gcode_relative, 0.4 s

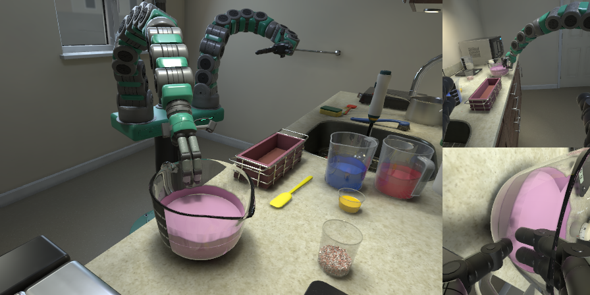R 840 -483 234, 62 -25 -75, 69 -29 67, 3, tips 0 -11 145, 12 9 146, -12 9 146. L 477 243 450, 33 -94 -7, -94 -32 -15, 126, tips 0 75 145, 12 -74 147, -12 -74 147. Camera 1279 -813 548, -66 63 -40, 67 74 5

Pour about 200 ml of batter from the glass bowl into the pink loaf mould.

T1 G91 G1 X-6.4 Y3.1 Z34.9 A-0.7 B-1.8 C0.7 S0.0
T1 M100 (thumb) 0.0 0.5 -1.6
T2 G91 G1 X-0.1 Y0.5 Z0.0
